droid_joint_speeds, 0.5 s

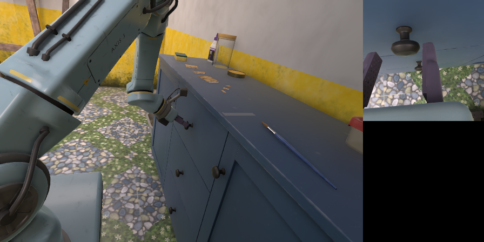R joints -45 45 18 116 -126 74 -57, 457 378 102, 84 -7 -53, 1 -99 15, 51. Torso joints 294. Camera 207 -221 431, 33 83 -44, 94 -29 15

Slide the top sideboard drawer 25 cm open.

[0.03, 0.08, -0.04, -0.09, -0.04, -0.04, 0.00, 0.45, 0.000]
